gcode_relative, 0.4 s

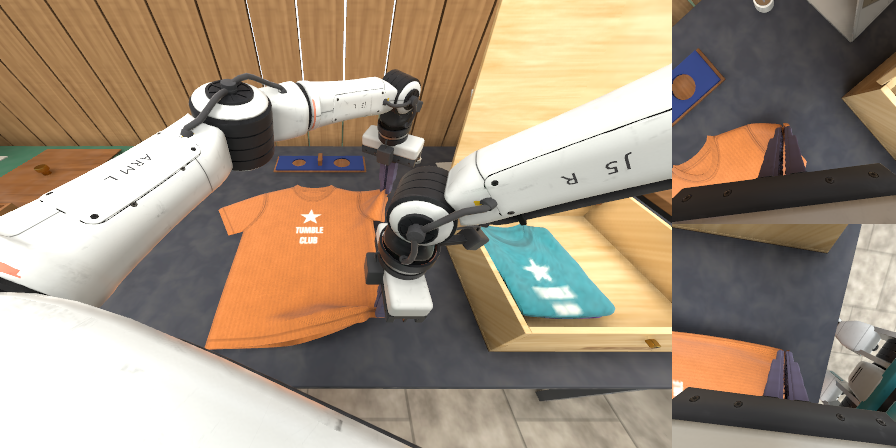R 324 2 868, 0 1 -100, -94 -34 0, 3. L 659 65 879, 18 -4 -98, -22 -98 0, 5. Base. Head 20 48. Camera 144 27 1278, 63 23 -74, 34 -94 0

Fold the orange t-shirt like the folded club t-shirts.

T1 G91 G1 X-0.6 Y2.0 Z45.2 A0.0 B-1.3 C0.1 S0.0
T2 G91 G1 X-2.8 Y5.3 Z55.5 A0.4 B-0.9 C0.5 S6.6
